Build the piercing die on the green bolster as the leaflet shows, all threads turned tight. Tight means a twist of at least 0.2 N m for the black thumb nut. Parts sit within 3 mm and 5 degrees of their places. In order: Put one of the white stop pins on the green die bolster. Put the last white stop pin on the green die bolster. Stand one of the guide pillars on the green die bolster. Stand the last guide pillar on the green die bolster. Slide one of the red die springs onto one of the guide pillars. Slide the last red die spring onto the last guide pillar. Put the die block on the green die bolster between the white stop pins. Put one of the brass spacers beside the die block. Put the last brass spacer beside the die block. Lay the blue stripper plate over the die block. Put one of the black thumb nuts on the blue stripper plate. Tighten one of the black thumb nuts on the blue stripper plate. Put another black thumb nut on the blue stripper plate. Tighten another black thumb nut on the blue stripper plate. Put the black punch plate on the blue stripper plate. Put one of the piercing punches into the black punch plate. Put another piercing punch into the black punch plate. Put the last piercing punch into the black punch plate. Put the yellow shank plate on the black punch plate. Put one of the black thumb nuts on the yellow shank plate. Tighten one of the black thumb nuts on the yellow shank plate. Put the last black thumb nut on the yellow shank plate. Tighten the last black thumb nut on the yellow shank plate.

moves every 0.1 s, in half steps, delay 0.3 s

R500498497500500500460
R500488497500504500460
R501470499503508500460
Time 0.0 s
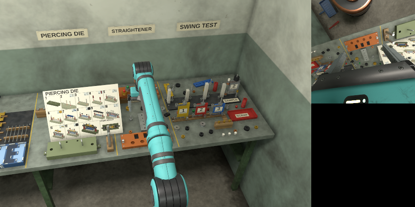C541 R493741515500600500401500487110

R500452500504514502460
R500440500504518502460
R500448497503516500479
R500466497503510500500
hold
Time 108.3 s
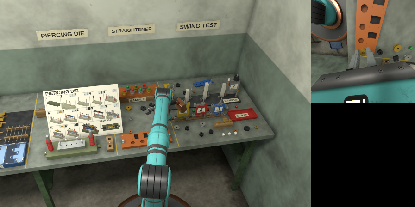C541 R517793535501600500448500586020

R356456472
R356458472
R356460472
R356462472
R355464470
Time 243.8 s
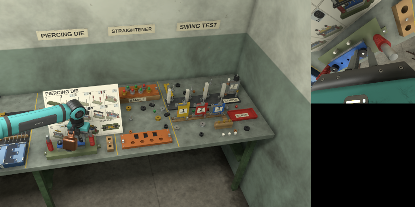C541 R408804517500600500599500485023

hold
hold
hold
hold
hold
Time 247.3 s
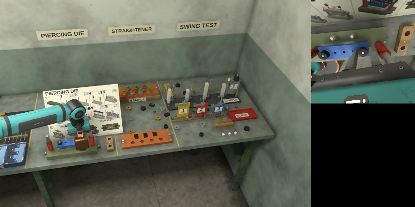C541 R408803516500600500591500541034

R499496499501366499500
R499496499501372499500
R499498499500408500500
R499498499500448500500
hold
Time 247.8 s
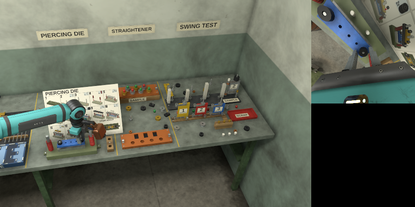C541 R408803516500600500519500598034

hold
hold
hold
R497496497500530500477
R497496497500558500500
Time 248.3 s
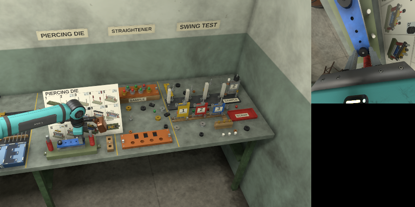C541 R408803516500600500487500599034

R497496497500580500500
R500496497501590499500
R500496497500592500500
R500496497500590500500
R497496497500476500500
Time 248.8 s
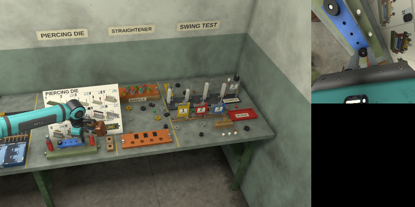C541 R408803517500600500518500598024

hold
hold
hold
hold
R497498497500520500500
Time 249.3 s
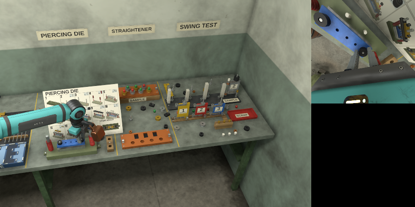C541 R408803516500600500535500594025

R499498499500542500500
R499498499500542500500
hold
hold
hold
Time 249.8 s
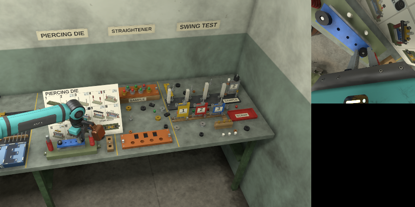C541 R408803517500600500539500592025

hold
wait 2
R497496497500524500500
R497496497500544500500
R497496497500544500500
hold
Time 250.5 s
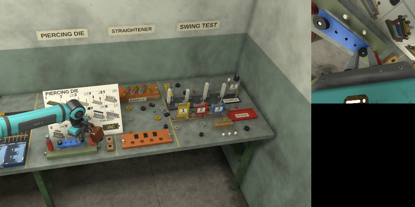C541 R408803517500600500545500589025

hold
hold
hold
hold
R500496497500540500500
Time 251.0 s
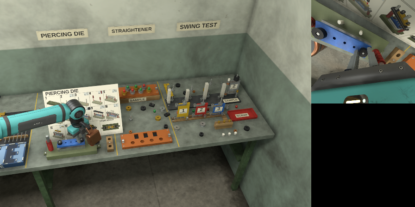C541 R408803517500600500563500578025

R500496497500574500500
R499496496500572500500
R497498497500544500500
hold
hold
